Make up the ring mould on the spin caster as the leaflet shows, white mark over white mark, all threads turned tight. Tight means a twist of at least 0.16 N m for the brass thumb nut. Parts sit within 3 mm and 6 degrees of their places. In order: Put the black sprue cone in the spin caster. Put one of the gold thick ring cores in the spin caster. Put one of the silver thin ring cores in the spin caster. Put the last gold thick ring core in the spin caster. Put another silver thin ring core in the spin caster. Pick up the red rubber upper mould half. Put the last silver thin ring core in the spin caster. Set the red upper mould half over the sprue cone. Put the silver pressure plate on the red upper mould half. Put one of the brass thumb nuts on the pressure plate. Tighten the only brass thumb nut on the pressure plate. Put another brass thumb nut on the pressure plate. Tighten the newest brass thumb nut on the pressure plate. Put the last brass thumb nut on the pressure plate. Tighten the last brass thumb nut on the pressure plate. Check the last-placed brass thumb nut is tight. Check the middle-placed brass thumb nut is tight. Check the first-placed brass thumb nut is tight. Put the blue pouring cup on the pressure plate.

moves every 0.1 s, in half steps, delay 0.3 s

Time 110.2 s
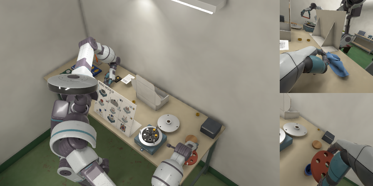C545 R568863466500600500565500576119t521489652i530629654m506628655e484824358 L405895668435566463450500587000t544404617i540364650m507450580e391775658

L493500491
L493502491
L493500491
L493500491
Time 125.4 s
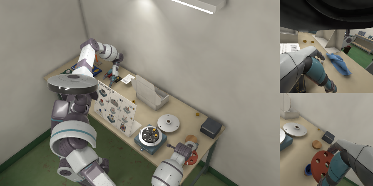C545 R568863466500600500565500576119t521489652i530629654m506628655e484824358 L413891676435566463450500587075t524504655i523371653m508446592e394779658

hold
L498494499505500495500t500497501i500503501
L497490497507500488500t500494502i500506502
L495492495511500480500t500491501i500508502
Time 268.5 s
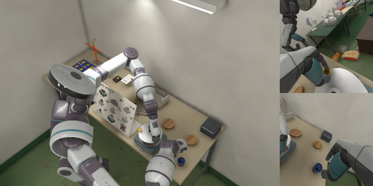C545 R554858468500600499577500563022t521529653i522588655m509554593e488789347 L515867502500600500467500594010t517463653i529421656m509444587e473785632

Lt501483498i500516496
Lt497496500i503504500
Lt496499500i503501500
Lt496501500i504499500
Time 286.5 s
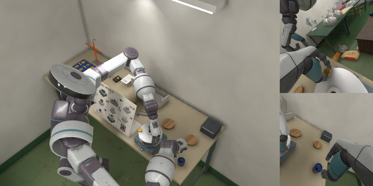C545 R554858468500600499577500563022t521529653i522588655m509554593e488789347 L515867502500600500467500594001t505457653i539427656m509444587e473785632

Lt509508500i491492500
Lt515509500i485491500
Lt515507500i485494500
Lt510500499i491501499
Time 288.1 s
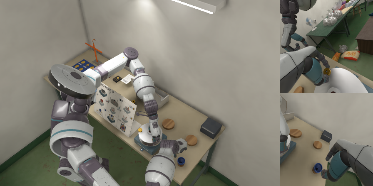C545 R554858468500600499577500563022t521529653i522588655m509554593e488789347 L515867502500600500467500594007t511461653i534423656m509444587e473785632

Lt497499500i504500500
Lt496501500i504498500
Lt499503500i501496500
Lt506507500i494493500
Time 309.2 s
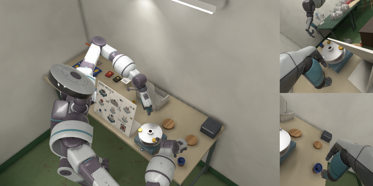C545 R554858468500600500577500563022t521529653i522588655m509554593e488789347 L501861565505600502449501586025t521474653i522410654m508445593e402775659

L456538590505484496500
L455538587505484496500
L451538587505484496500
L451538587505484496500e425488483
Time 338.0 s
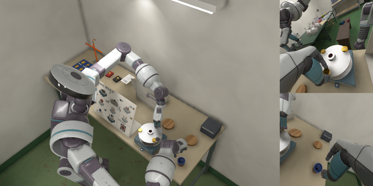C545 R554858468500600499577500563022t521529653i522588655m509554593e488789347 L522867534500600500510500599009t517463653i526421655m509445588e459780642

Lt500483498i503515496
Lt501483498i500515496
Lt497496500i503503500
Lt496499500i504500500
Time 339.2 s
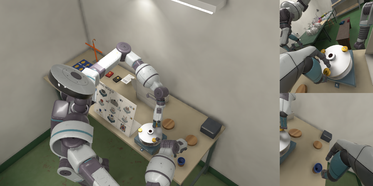C545 R554858468500600499577500563022t521529653i522588655m509554593e488789347 L522868534500600500510500599012t512465654i532418655m509445588e459780642

Lt502486497i501514497
Lt499487497i502513497
Lt498487497i503513497
Lt497486497i504513497
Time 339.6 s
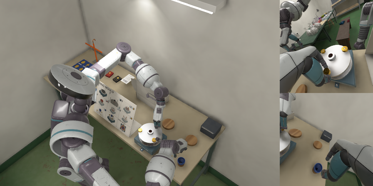C545 R554858468500600499577500563022t521529653i522588655m509554593e488789347 L522868534500600500510500599011t521464653i524420654m509445588e459780642

Lt497485497i505514496
Lt496484497i505514496
Lt497483497i505515496
Lt498482497i503516496
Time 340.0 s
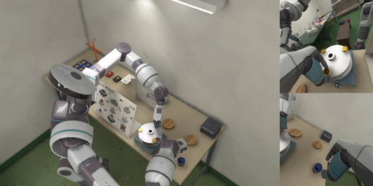C545 R554858468500600499577500563022t521529653i522588655m509554593e488789347 L522868534500600500510500599010t517463653i527421655m509445588e459780642

Lt500482498i501516496
Li499515496
Lt497497500i504501500
Lt496500500i505498500
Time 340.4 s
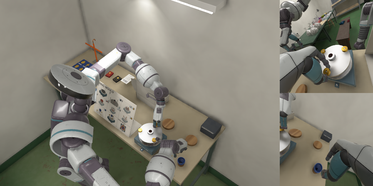C545 R554858468500600499577500563022t521529653i522588655m509554593e488789347 L521867534500600500510500599004t508459653i536426655m509445588e459780642

Lt497501500i503497500
Lt503505500i498494500
Lt510508500i490491500
Lt516509499i485491500
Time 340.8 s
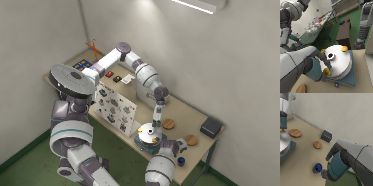C545 R554858468500600499577500563022t521529653i522588655m509554593e488789347 L522867534500600500510500599001t502458654i541427655m509445588e459780642

Lt514506499i486495500
Lt509499499i492502499
Lt505491498i498510498
Lt503486498i501514498
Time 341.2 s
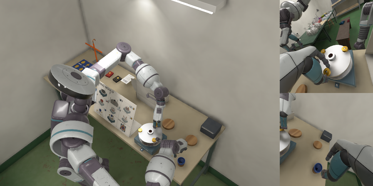C545 R554857468500600499577500563022t521529653i522588655m509554593e488789347 L522868534500600500510500599014t515466653i529417655m509445588e459780642

Lt499486497i502514497
hold
Lt498486497i504514496
Lt497485497i505514496
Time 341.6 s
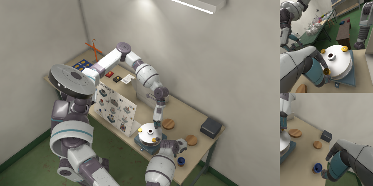C545 R554858468500600499577500563022t521529653i522588655m509554593e488789347 L522867534500600500510500599012t521465653i524420655m509445588e459780642

Lt496484497i505515496
Lt497483497i504515496
Lt499483498i504516496
Lt501483498i502516496
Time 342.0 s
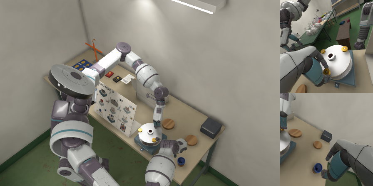C545 R554858468500600499577500563022t521529653i522588655m509554593e488789347 L521867534500600500510500599010t515463653i529421655m509445588e459780642

Lt502483498
Lt497497500i502502500
Lt496500500i504499500
Lt496502500i505498500
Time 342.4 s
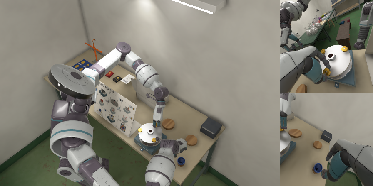C545 R554857468500600499577500563022t521529653i522588655m509554593e488789347 L521867534500600500510500599000t506457653i537427654m509445588e459780642

Lt500504500i501496500
Lt507508500i493492500
Lt514509500i486491500
Lt517508500i485493500
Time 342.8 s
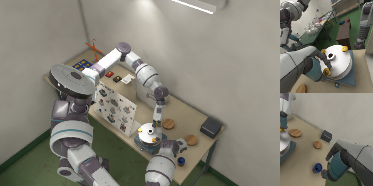C545 R554858468500600499577500563022t521529653i522588655m509554593e488789347 L522868534500600500510500599001t501458653i542426654m509445588e459780642

Lt512502500i490499500
Lt506494499i496507499
Lt503487498i500513498
Lt502486497i501514497
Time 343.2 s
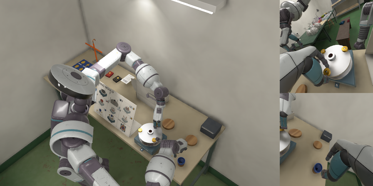C545 R554857468500600499577500563022t521529653i522588655m509554593e488789347 L522868534500600500510500599016t518467653i526416655m509445588e459780642

Lt498487497i502513497
Lt497487497i503513497
Lt497486497i505513496
Lt496485497i505514496
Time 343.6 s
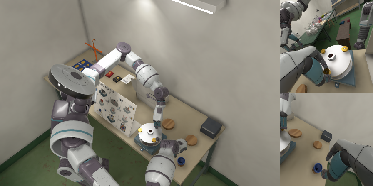C545 R554858468500600499577500563022t521529653i522588655m509554593e488789347 L522868534500600500510500599010t521463653i524421655m509445588e459780642

Lt497484497i505514496
Lt498483497i504515496
Lt499483498i503515497
Lt501483498i501515496
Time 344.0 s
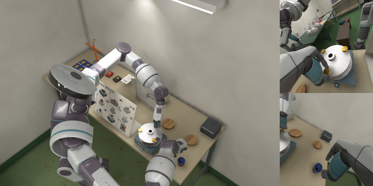C545 R554858468500600499577500563022t521529653i522588655m509554593e488789347 L521868534500600500510500599008t514462653i529422655m509445588e459780642

Lt503484498i499514496
Lt496498500i504501500
Lt495501500i505498500
Lt497503500i502496500
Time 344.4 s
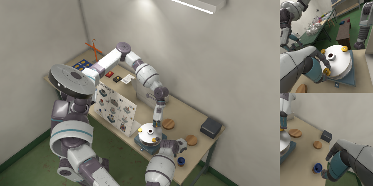C545 R554857468500600499577500563022t521529653i522588655m509554593e488789347 L522867534500600500510500599000t506457653i537428655m509445588e459780642

L500502500t504506500i496492500
Lt512509500i489491500
Lt517509500i485492500
Lt514505499i488497500
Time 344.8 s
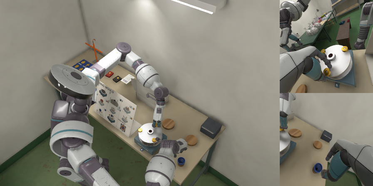C545 R554858468500600499577500563022t521529653i522588655m509554593e488789347 L522868534500600500510500599003t502458653i541425655m509445588e459780642

Lt508497499i494504499
Lt503489498i498511498
Lt502486497i500514497
Lt499487497i502513497
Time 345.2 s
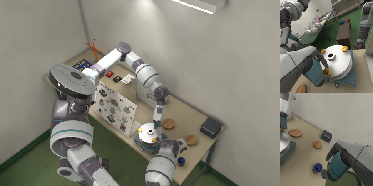C545 R554858468500600499577500563022t521529653i522588655m509554593e488789347 L522868534500600500510500599015t520467653i525417655m509445588e459780642

Lt498487497i503513497
Lt497486497i504513497
Lt496486497i504514496
Lt496484497i505514496
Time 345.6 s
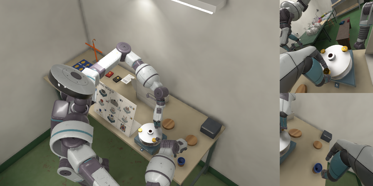C545 R554858468500600499577500563022t521529653i522588655m509554593e488789347 L522868534500600500510500599010t520464653i524421654m509445588e459780642

Lt496483497i505515496
Lt498482498i504516497
Lt500482498i502516496
Lt502483498i500515496
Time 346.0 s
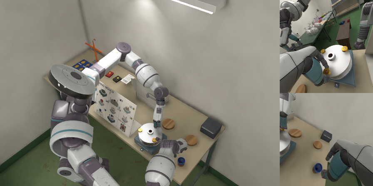C545 R554858468500600499577500563022t521529653i522588655m509554593e488789347 L522868534500600500510500599008t513462653i530422655m509445588e459780642

Lt496496499i503502499
Lt495499500i504499500
Lt497501500i504497500
Lt502504500i499494500
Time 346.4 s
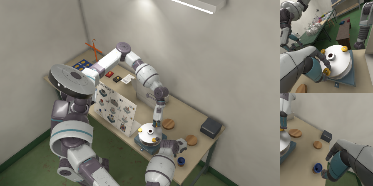C545 R554858468500600499577500563022t521529653i522588655m509554593e488789347 L521867534500600500510500599000t505457653i538428655m509445588e459780642

Lt510508500i492491500
Lt515510500i485491500
Lt515508499i485494500
Lt510501499i491501500
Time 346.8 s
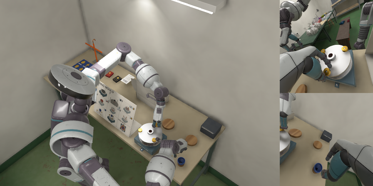C545 R554858468500600499577500563022t521529653i522588655m509554593e488789346 L522868534500600500510500599004t504459654i540423654m509445588e459780642

Lt505492499i497509499
Lt503486498i501514498
Lt499486497i502515496
hold
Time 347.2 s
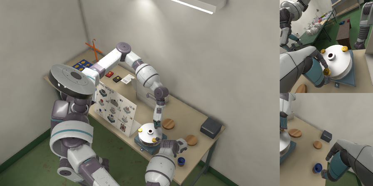C545 R554858468500600499577500563022t521529653i522588655m509554593e488789347 L522868534500600500510500599014t520466653i524417655m509445588e459780642

Lt497486497i503514496
Lt497485497i505514496
Lt496484497i505515496
Lt497483497i505516496
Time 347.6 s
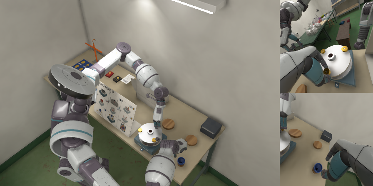C545 R554858468500600499577500563022t521529653i522588655m509554593e488789347 L521868534500600500510500599011t520464653i524420655m509445588e459780642

Lt498483497i504516496
Lt500483498i503516496
Lt502483498i500515496
Lt497496500i503503500
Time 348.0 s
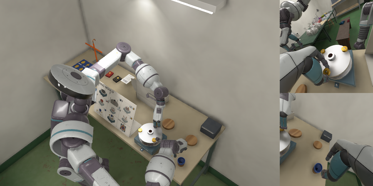C545 R554857468500600499577500563022t521529653i522588655m509554593e488789347 L521868534500600500510500599006t511461653i533423655m509445588e459780642

Lt496500500i503500500
Lt496502500i504498500
Lt499503500i501496500
Lt506507500i495492500
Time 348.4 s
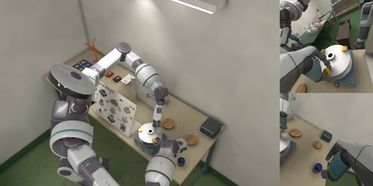C545 R554857468500600499577500563022t521529653i522588655m509554593e488789347 L522868534500600500510500599000t504456653i539428655m509445588e459780642

Lt513509500i488491500
Lt516509500i484493500
Lt512504500i488498500
Lt507495499i495505499
